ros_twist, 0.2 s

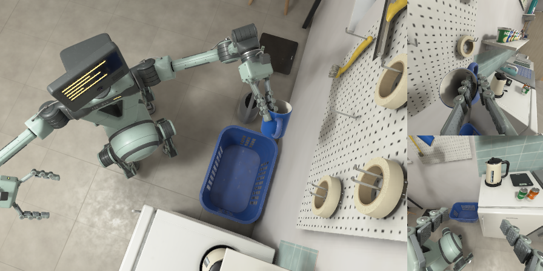R 450 -243 1183, 43 70 -57, 67 -67 -32, 116. L 543 460 1330, 96 -14 -24, -6 -95 32, 12. Camera 722 160 2181, -23 11 -97, 44 90 0

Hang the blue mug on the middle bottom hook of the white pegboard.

right_twist: {linear: {x: 0.000, y: 0.000, z: 0.000}, angular: {x: 0.00, y: 0.00, z: 0.00}}
right_gripper: {position: 0.116}
left_twist: {linear: {x: -0.051, y: 0.193, z: 0.127}, angular: {x: -0.18, y: -0.20, z: 0.05}}
left_gripper: {position: 0.000}
